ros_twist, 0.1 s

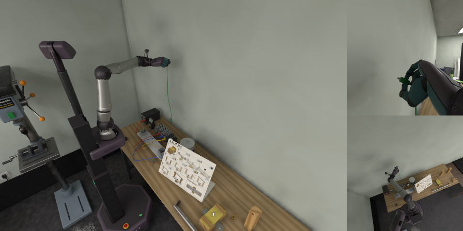R 652 16 751, 79 -27 -55, 14 -80 58, 1, tips 18 35 106, 19 57 107, 6 45 63, -10 43 56, -22 42 51. Base. Camera -171 -1101 1229, 50 65 -57, 78 -62 -3

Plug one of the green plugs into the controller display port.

twist: {linear: {x: 0.000, y: 0.000, z: 0.000}, angular: {x: 0.00, y: 0.00, z: 0.00}}
gripper: {position: 0.000}
thumb: {thumb_x: 0.000, thumb_y: 0.000, thumb_z: 0.000}
index: {index_x: 0.000, index_y: 0.000, index_z: 0.000}
middle: {middle_x: 0.000, middle_y: 0.000, middle_z: 0.000}
ring: {ring_x: 0.000, ring_y: 0.000, ring_z: 0.000}
little: {little_x: 0.000, little_y: 0.000, little_z: 0.000}
cmd_vel: {linear: {x: -0.007, y: 0.086}, angular: {z: 0.00}}
